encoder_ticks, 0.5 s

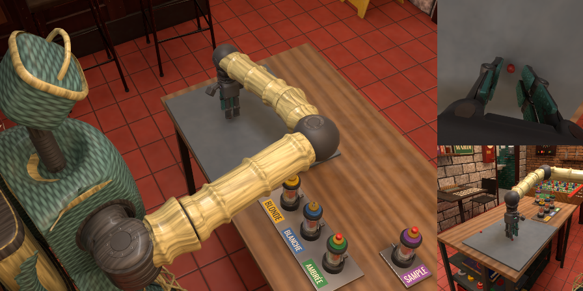R joints 95 11 80 94 -86 -80 104, 683 184 896, 1 0 -100, 37 93 1, 36. Torso joints 619. Base. Camera -52 -791 2124, 37 54 -76, 77 -63 -7
3126,2170,2959,3121,1067,1133,3237,36,619,0,0,2048

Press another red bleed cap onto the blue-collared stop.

3115,2167,2945,3120,1056,1148,3234,36,616,0,0,2048
